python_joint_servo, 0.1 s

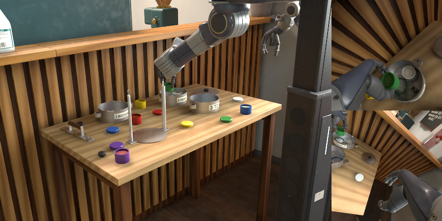R joints 77 42 -54 126 45 -103 10, 401 -319 255, 0 0 -100, 100 0 0, 53, tips 15 13 124, 24 81 125, 6 81 125, -10 40 66, -22 39 59. L joints 15 58 -67 58 25 -63 48, 668 97 103, 0 0 -100, -100 -9 0, 45, tips 14 -16 124, 24 -77 125, 6 -77 125, -10 -43 56, -22 -42 51. Torso joints 622. Base. Camera -805 948 579, 82 -46 -34, -50 -87 -2
right.servo_j([1.344, 0.727, -0.940, 2.191, 0.789, -1.793, 0.178])
right.gripper.move(0.053)
right.move_thumb(0.015, 0.013, 0.124)
right.move_index(0.024, 0.081, 0.125)
right.move_middle(0.006, 0.081, 0.125)
right.move_ring(-0.010, 0.040, 0.066)
right.move_little(-0.022, 0.039, 0.059)
left.servo_j([0.258, 1.016, -1.168, 1.009, 0.430, -1.102, 0.838])
left.gripper.move(0.045)
left.move_thumb(0.014, -0.016, 0.124)
left.move_index(0.024, -0.077, 0.125)
left.move_middle(0.006, -0.077, 0.125)
left.move_ring(-0.010, -0.043, 0.056)
left.move_little(-0.022, -0.042, 0.051)
torso.move(0.622)
base.move(0.000, 0.000, 0.000)

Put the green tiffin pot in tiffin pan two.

right.move_middle(0.006, 0.080, 0.125)
left.servo_j([0.256, 0.997, -1.171, 0.986, 0.416, -1.069, 0.839])
left.gripper.move(0.031)
left.move_thumb(0.015, -0.034, 0.121)
left.move_index(0.023, -0.067, 0.124)
left.move_middle(0.006, -0.070, 0.124)
left.move_ring(-0.011, -0.042, 0.056)
left.move_little(-0.021, -0.041, 0.051)
